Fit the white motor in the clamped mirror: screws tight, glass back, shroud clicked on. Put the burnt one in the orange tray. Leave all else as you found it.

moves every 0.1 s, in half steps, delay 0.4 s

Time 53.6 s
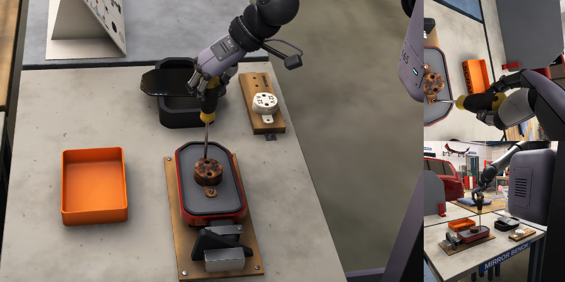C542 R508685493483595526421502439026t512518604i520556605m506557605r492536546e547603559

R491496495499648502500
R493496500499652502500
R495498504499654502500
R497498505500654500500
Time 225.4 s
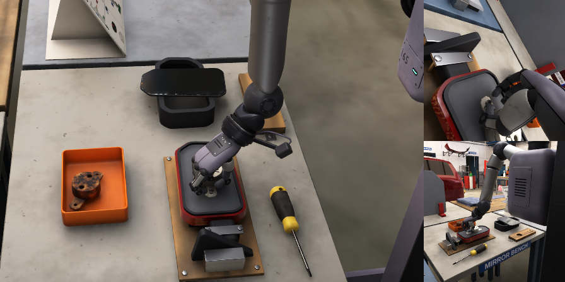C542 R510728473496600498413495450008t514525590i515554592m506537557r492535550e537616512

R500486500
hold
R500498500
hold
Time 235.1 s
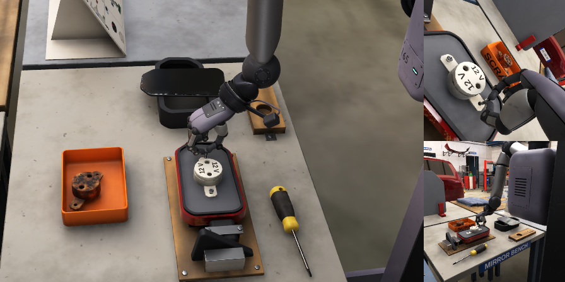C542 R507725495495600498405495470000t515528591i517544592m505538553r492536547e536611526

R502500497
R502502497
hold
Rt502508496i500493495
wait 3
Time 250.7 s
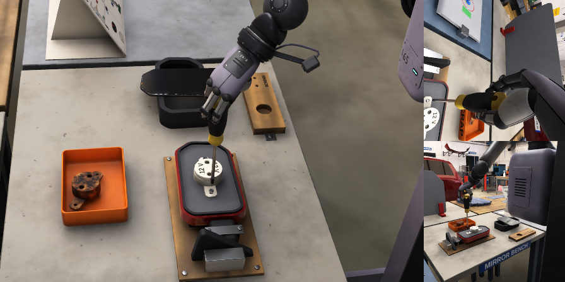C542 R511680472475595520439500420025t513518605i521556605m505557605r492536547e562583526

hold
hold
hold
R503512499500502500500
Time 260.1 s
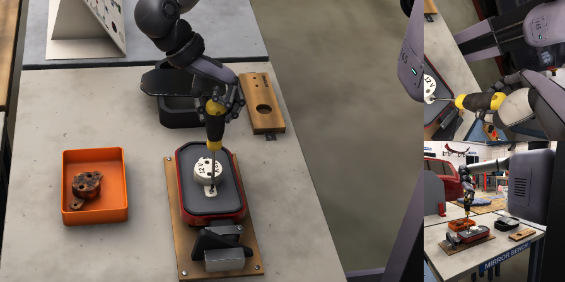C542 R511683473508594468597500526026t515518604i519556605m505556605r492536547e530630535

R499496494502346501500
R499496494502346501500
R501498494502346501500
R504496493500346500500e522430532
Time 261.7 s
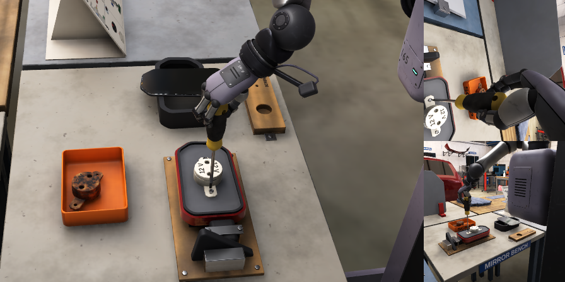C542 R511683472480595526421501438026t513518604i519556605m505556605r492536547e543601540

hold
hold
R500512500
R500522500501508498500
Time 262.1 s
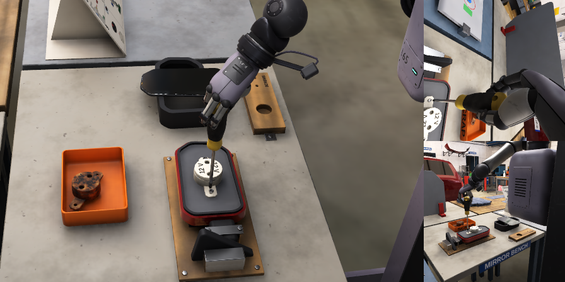C542 R511683472474594520439500421026t513518604i519556605m505556605r492536547e544601546

R498522499501550498500
R495512497501598498500
R495512497501634498500
R493512496501650498500e490520372
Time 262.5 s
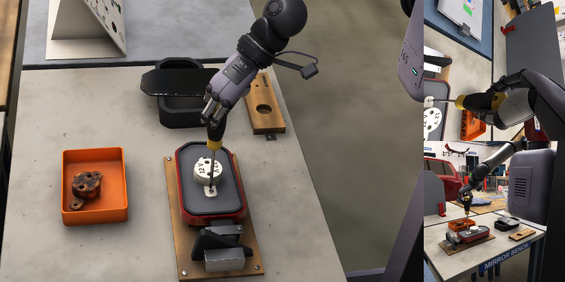C542 R511683472474595520439500421026t513518604i519556605m505556605r492536547e544602546

R494512499503654499500e489534381
R495510504501654498500
R499510506501654498500
R499510506501654498500
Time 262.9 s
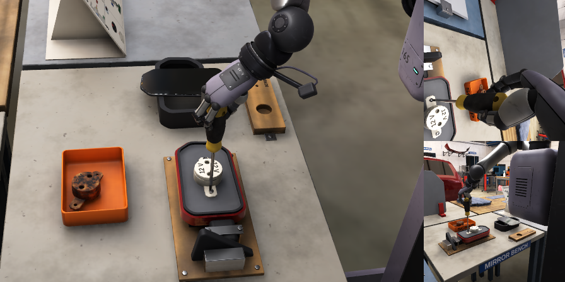C542 R510684472485595528412500453025t511518604i519556605m505557605r492536547e542601535

R500510507501654498500
R502510508502654497500t506529490i499486495e488562450
R504510509501654498500e488554469
R505510508501656498500e484552488
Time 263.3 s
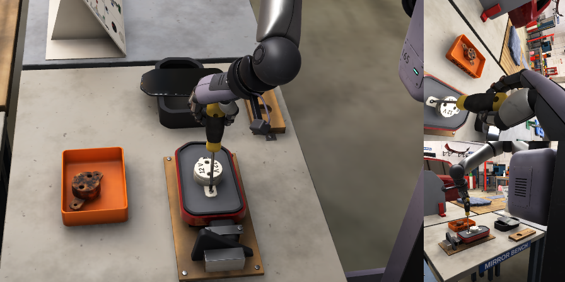C542 R510685473513595529408501539025t510518604i519556605m505557605r492536547e540607517

R506510506501656498500
R506510506499654497500
R507510504499654497500
R508512502501654498500e469522612
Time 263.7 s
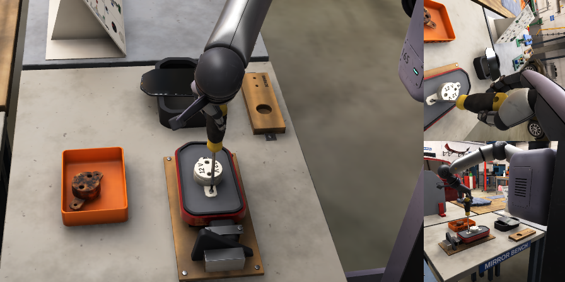C542 R510685474531595508472501596025t511518604i520556605m505557605r492536547e538617508

R509512501501656498500e468536647
R509512501501656498500t507529490i498486496e477552674
R507510500499656497500t504529490e496542674
R507510497498656499500e518516661
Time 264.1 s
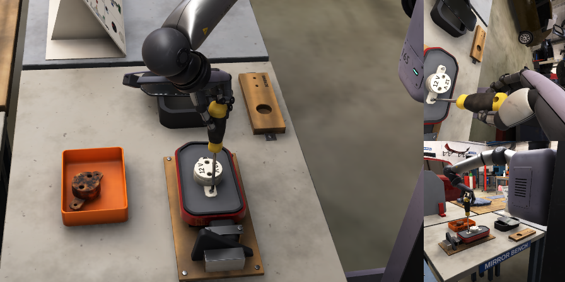C542 R511685474526595480556502583025t511518604i520555605m505556604r492536547e535622514

R506510494498656499500
R508508491499648497500
R505498491498606496500
R503488495498550496500
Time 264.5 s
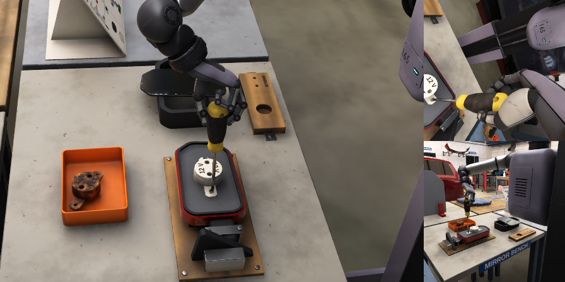C542 R512685474501595468600502508025t511518604i520555605m505556604r492536547e531627539

R498488499500472500500
R494490501500410500500
R496494502500368500500
R494496501498352499500
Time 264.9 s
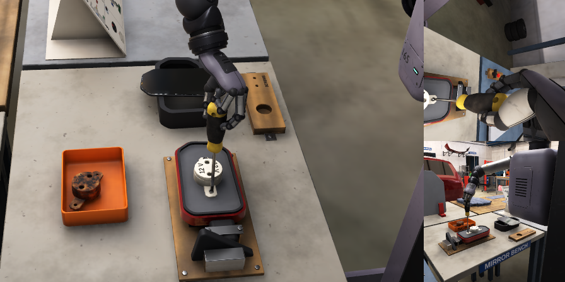C542 R512685473477595477574501433025t511518604i520555605m505556604r492536547e537623559

R496498500498346499500
R495498497500346500500e485516352
R496498495500346500500
R497496493502346501500e513492365
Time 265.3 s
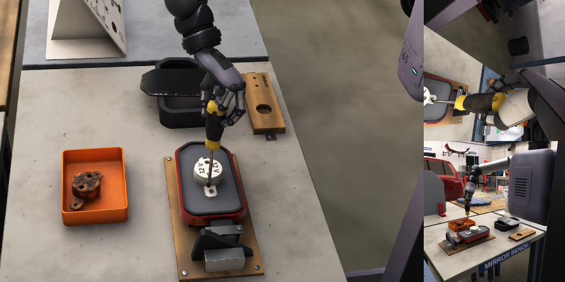C542 R511683474486595471592501460026t511518604i520556605m505557605r492536547e534626553

R497496493502346501500t505529490m499486494e526468377
R498494492502346501500e539442395
R498494492502346501500e550418411
R499496494502346501500e548416441
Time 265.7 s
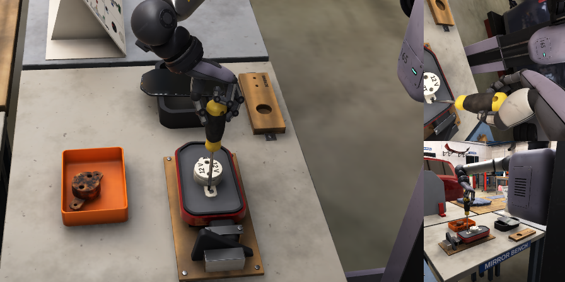C542 R511683474514594470589501546026t511518604i520556605m505557605r492536547e530630530

R499496494502346501500
R500498496502346501500
R504498493502346501500
R507498493500346500500
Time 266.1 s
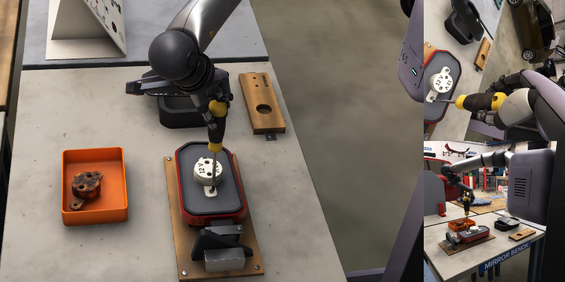C542 R511683473532594491520502598025t512518604i520556605m504556605r492536547e535623511

R509498494500348500500
R510496495500348500500
R511498497500348500500
R511498497500346500500
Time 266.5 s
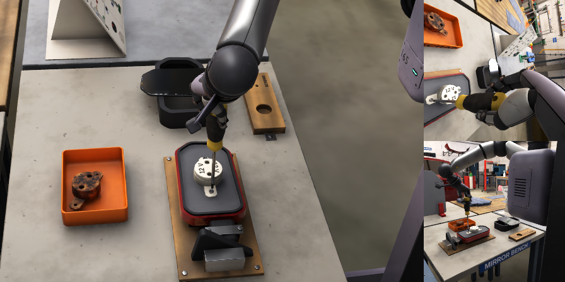C542 R510683473526595520436501577025t512518604i520556605m504556605r492536547e541610510

R513498498500346500500t502529490
R513498501500354500500
R511498502499396502500
hold
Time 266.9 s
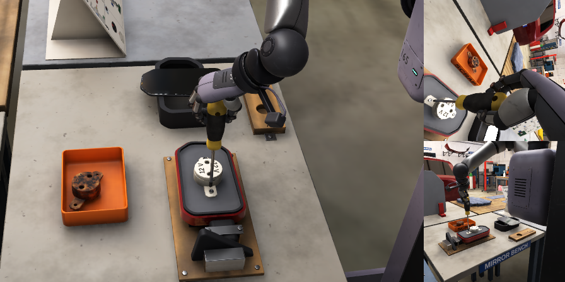C542 R510683473501594533400501500025t512518604i520556605m504556605r492536547e543601523

hold
R501498494500496500500
hold
R501498498
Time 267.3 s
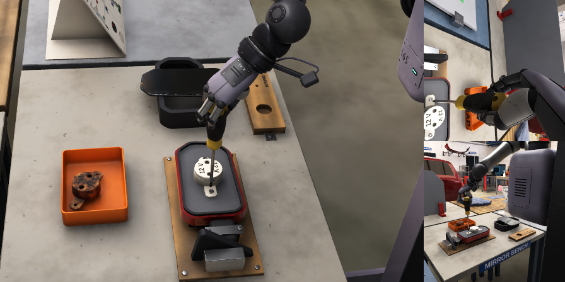C542 R511683473477594523432501426025t512518604i520556605m504556605r492536547e544600543

hold
hold
R501512498499500497500
R499522497498508496500
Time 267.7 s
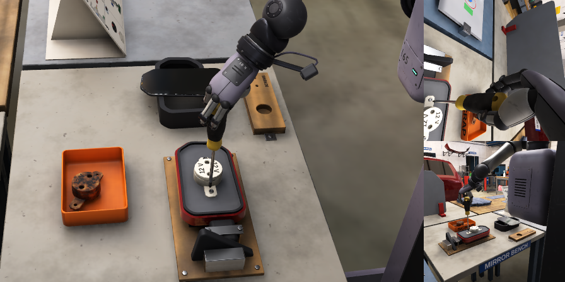C542 R511683472474594520439501421025t512518604i520556605m504556605r492536547e544601545

R497522498498550496500
R495514497498598499500
R495512497501634498500
R494512499503648499500
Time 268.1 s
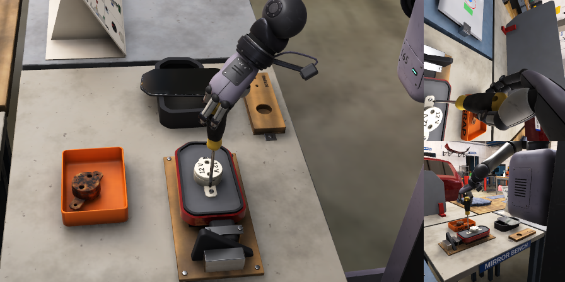C542 R511683472475595520439501421025t512518604i520556605m504556605r492536547e544601545

R494512501503654499500
R497512505503654499500
R499512506502656501500
R500512507501654498500
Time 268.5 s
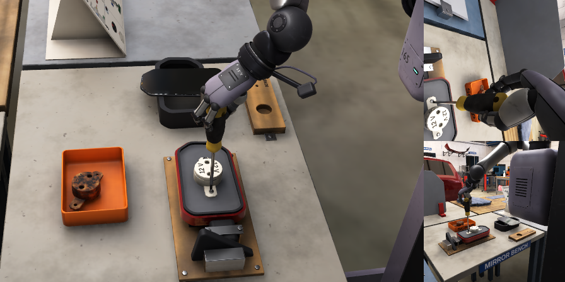C542 R510685472486595527412500453025t509518604i520555605m504556604r492536547e542601534

R500512507501654498500
R502512508501654498500
R505512508501654498500
R506512506501654498500
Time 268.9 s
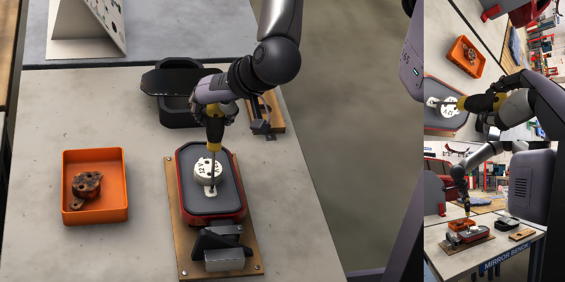C542 R510685473512595528408501539025t509518604i520555605m504556604r492536547e541606516

R506512506501654498500t507529491i498486495
R506512506501656498500
R509512505501656498500
R510512504501656498500e472514603
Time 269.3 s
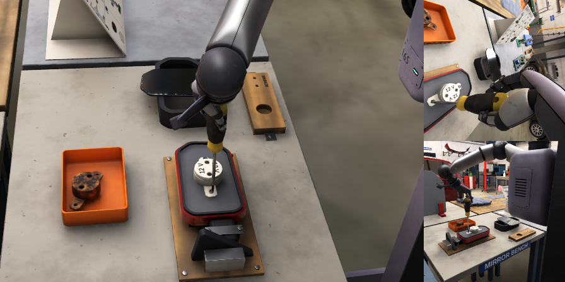C542 R510685473530595508472501596025t509518604i520555605m504556604r492536547e538616509

R511512502500654496500e473524636
R510512499500656496500e479542661
R508512498499656497500e495538668
R508512495501656498500t505530490m501488496e514528661
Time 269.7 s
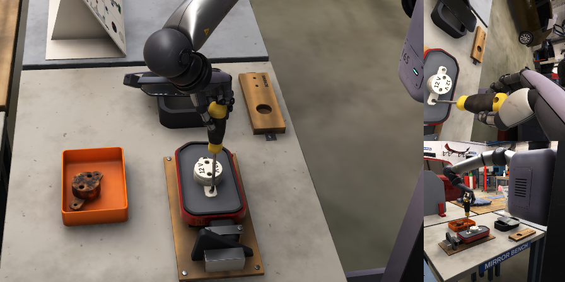C542 R511685474525595481557501582025t510517604i520555605m504556604r492536547e534623514

R507510493499656497500e530504643
R507508493499648497500
R504498493498606496500
R503490495498550496500
